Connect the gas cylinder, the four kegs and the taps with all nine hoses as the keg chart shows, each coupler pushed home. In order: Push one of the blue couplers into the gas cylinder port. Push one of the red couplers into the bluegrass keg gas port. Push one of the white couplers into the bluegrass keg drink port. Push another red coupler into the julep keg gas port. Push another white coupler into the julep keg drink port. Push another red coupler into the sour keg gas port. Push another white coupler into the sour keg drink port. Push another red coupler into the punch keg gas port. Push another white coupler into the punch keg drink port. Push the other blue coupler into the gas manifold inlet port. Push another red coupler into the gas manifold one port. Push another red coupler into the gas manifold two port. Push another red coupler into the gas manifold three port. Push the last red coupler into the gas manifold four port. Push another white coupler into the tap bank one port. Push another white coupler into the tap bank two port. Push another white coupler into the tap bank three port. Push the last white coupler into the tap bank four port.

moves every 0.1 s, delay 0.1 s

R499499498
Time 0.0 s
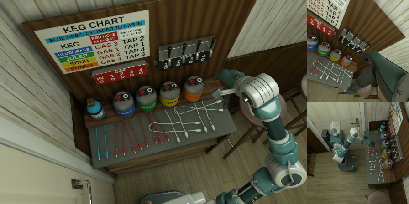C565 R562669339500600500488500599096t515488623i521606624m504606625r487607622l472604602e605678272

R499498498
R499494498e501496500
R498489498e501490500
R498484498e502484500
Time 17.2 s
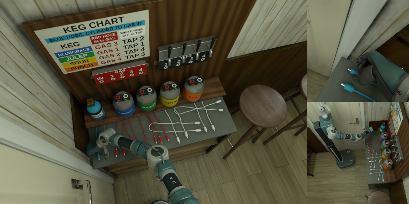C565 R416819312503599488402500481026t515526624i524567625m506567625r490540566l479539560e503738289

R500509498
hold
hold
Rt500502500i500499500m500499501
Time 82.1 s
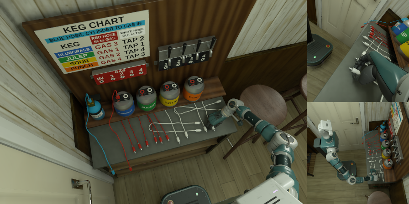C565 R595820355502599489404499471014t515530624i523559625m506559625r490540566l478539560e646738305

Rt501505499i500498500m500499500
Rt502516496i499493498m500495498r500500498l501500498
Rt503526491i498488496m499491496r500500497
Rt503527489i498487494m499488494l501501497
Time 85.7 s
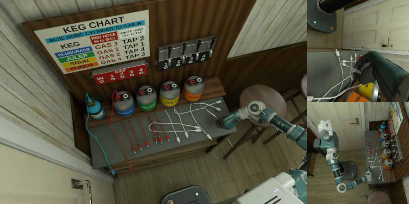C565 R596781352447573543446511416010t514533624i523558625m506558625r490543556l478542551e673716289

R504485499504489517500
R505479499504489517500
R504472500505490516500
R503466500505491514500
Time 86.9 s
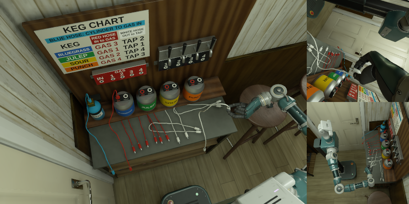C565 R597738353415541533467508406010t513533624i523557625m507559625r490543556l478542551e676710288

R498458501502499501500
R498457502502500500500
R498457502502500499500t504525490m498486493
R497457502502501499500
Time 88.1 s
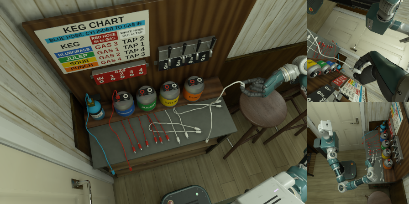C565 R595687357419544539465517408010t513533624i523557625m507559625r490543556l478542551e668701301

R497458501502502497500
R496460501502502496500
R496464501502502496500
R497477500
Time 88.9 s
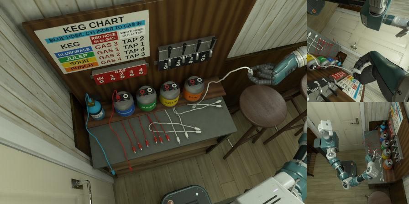C565 R594668359423547542464521409010t514533624i523557625m507558625r490543556l478542551e661694310

hold
hold
R498500498t505525490m498485492
hold
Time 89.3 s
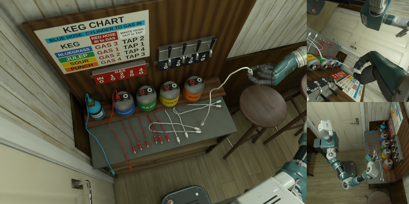C565 R594668359423547542464521409010t514533624i523557625m506558625r490543556l478542551e661694310

R498499498
Rm501487493
hold
hold
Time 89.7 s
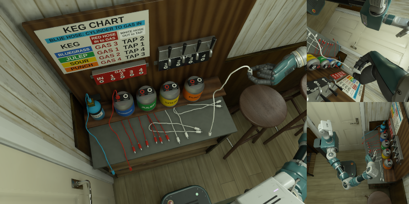C565 R594668359423547542464521409010t516532624i523557625m507557624r490543556l478542551e661694310

hold
hold
hold
hold
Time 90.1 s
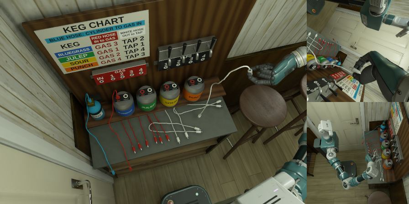C565 R594668359423547542464521409010t516532624i523557625m507557624r490543556l478542551e661694310

hold
hold
hold
hold
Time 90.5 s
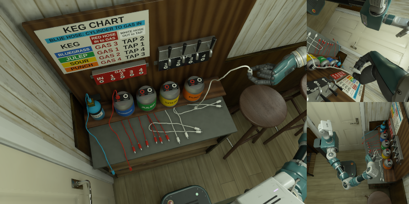C565 R594668359423547542464521409010t516532624i523557625m507557624r490543556l478542551e661694310

Rt502527490i499487495m498488494
hold
hold
hold
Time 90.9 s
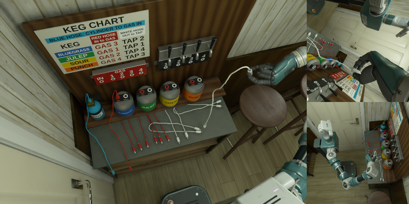C565 R594668359423547542464521409010t515532624i525557625m507557625r490543556l478542551e661694310

hold
hold
hold
hold
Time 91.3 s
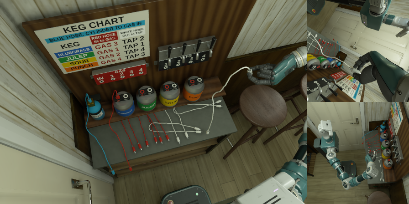C565 R594668359423547542464521409010t515532624i525557625m507557625r490543556l478542551e661694310

hold
hold
hold
hold
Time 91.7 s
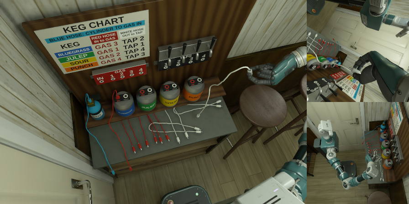C565 R594668359423547542464521409010t515532624i525557625m507557625r490543556l478542551e661694310

hold
hold
hold
hold
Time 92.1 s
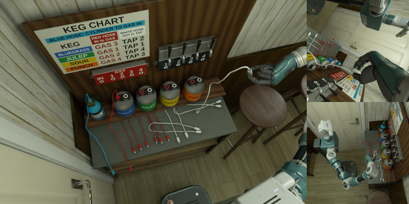C565 R594668359423547542464521409010t515532624i525556625m507557625r490543556l478542551e661694310

hold
hold
hold
R487499487501499501500
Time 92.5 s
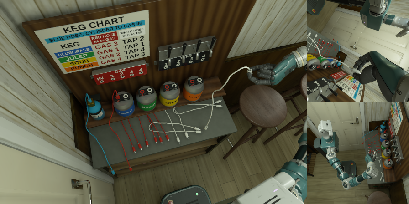C565 R594668358423547542464521409010t515532624i525556625m507557625r490543556l478542551e661694310

R475499476502497501500t503525490i497489495m498489494
R466499468503496501500i497490496
R464499466503496502500t503524491m499489495
R463499465503495503500t503523491m500490495
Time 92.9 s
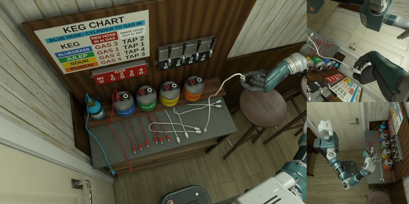C565 R582668348420545540467524409010t515532624i524557625m505557624r490543556l478542551e661695309

R463500465503495503500
R462501464503495502500e495501504
R461502464503495502500e494500505
R461502464503495503500
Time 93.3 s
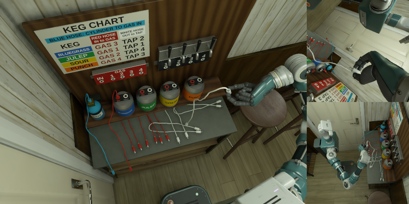C565 R566669334416541537473527408010t515532624i524557625m506557625r490543556l478542551e659696311

R461504464503495503500
R462505464503494503500t503522492
R462506465503494503500
R462507465503495503500
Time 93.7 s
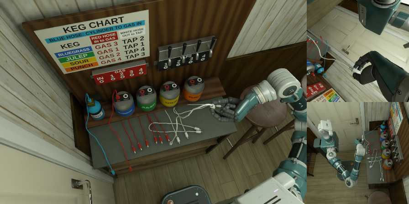C565 R550670320412536532478530407010t515532624i524557625m506557625r490543556l478542551e653696316

R462508465503495503500
R462510465503495503500
R463513466503495503500
R463516467503495503500
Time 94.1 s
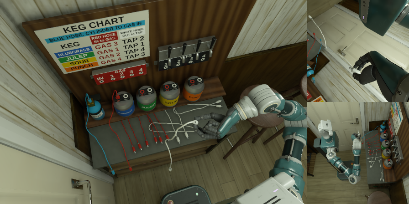C565 R532675305409531527484534407010t515532624i524557625m506557625r490543556l478542551e643697322

R464519468503495503500
R465524469503496503500
R468528471502496503500
R472534475502496504500
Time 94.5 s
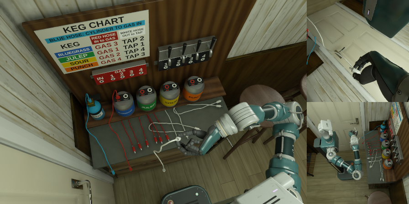C565 R520684295407527523488537408010t515532624i524557625m506557625r490543556l478542551e632699327

R476540480501496504500
R482546487500497504500
R489550493500499503500
R494551499499500503500
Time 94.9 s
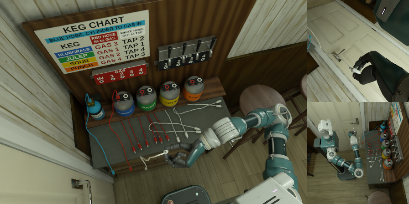C565 R512702289404522520489537408010t515532624i524557625m506557625r490543556l478542551e628711326

R496551504499500503500
R494550509498501503500
R491549513497503503500t502522492m500491496
R487545519497504503500
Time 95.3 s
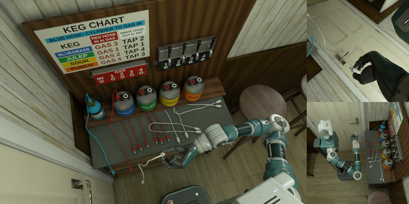C565 R509725294404517521485533407010t515532624i524557625m506557625r490543556l478542551e633726319

R483541524497505503500
R479534529496507504500
R476527533496508504500e490518494
R473519537495509504500e484513499
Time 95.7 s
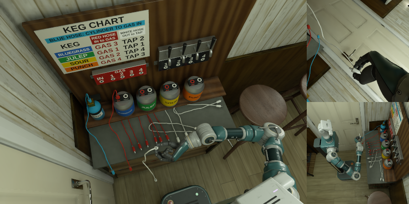C565 R501738308405513529475527407010t515532624i524557625m506558625r490543556l478542551e631736314

R471512539495510504500e479511501
R470505539495511503500e476509502
R470500539496511503500e474506503
R470497539496510503500e473503504
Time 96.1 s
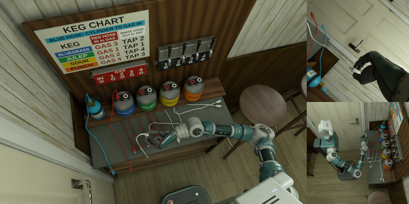C565 R490740323409512540462520409010t515533624i524557625m506558625r490543556l478542551e621740315

R471495540495510503500m499490495
R471494540495511503500
R471494540496511503500
R471494540496511504500
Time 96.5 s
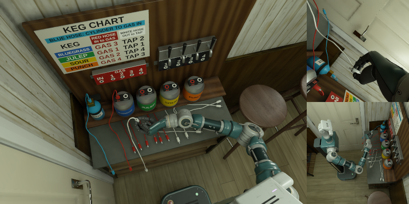C565 R479739341415511552449512415010t515533624i524557625m506558625r490543556l478542551e609740317

R471495541496511503500
R472497541496511503500
R474496542497512503500
R478499543498512502500
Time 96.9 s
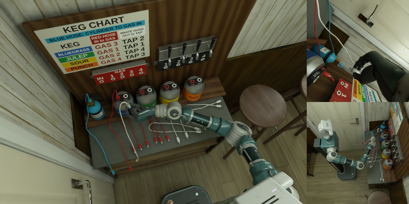C565 R468738359424510564436505423010t514533624i524557625m506558625r490543556l478542551e595738318

R481502544498512501500
R486511542499512501500
R489521536500511501500
R494528524500508500500
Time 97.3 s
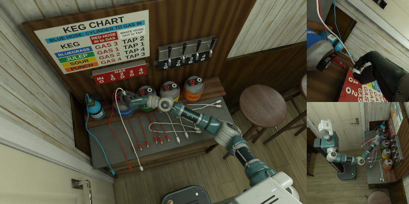C565 R463742377435511575425502434010t514533624i524557625m506558625r490543556l478542551e582738316

R497526511
R500516502
R500506499t502514496i498493497m500493496
R500500499501501500500
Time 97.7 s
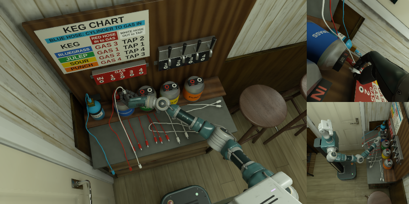C565 R462750380437511577423502437010t514532624i523557625m507557625r490543556l478542551e578741312

hold
R500499498
hold
hold
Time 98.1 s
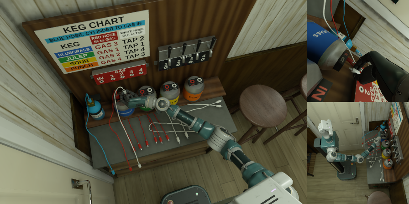C565 R462750380438510578422503437010t514532624i523556625m507557624r490543556l478542551e578741312

hold
hold
hold
hold
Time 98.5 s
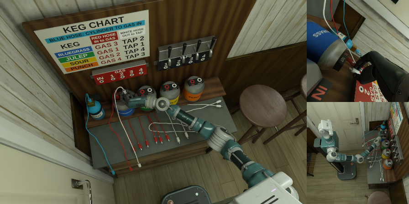C565 R462750380438510578422503437010t514532624i523556625m507557624r490543556l478542551e578741312

hold
hold
hold
hold
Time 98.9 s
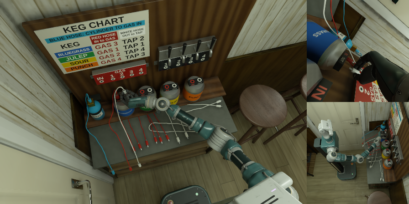C565 R462750380438510578422503437010t514532624i523556625m507557624r490543556l478542551e578741312

hold
hold
hold
hold
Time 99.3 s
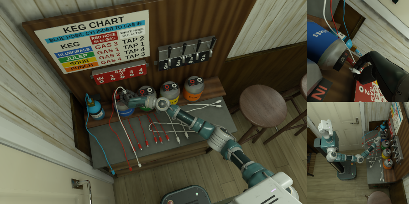C565 R462750380438510578422503437010t514532624i523556625m507557624r490543556l478542551e578741312

Rt502516495i500494498m499494497
hold
hold
hold
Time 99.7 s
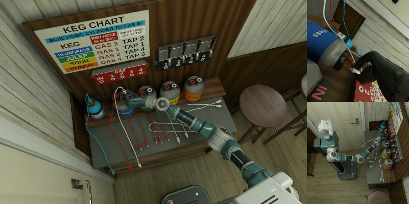C565 R462750380438510578422503437010t514532624i524556625m506557624r490543556l478542551e578741312

R500504498501500504500
R501508498502500508500e489515484
R500512497502500508500t503517495i498494498m499493497e488514483
R500510499502500506500e489508488
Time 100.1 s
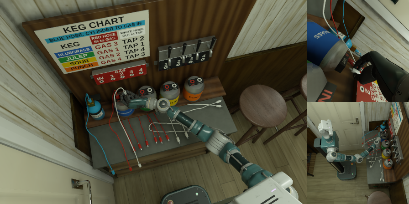C565 R463753380437504578422498437010t514532624i524557625m506557624r490543556l478542551e575745307

R500511498e491504491
R501510499500500502500e494502495
R500510498e494500497
R500510499499501502500e494500497
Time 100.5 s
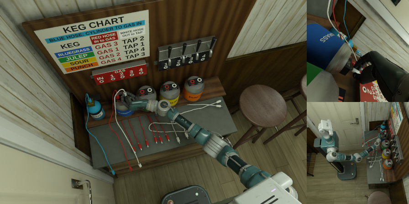C565 R463757380437501577423495437010t514533624i523557625m506558625r490543556l478542551e573747305

hold
R500505499t503518494i499492497m500491496
Rt504520492i499491496m500490495
R500503499t504521492
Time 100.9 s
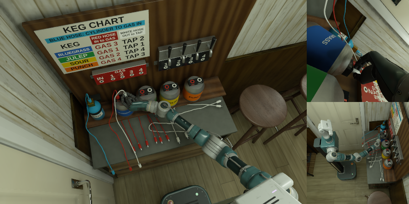C565 R462758380437500578422494437009t514533624i524556625m506558624r490543556l478542551e572747304

hold
hold
hold
hold
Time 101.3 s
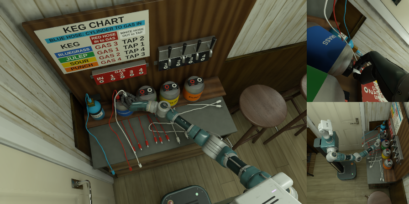C565 R462758380437501578422494437009t514533624i524556624m507558624r490543556l478542551e572747304

hold
hold
Rt504516495i498493498m499492497
Rt501506499i499498500m500497499
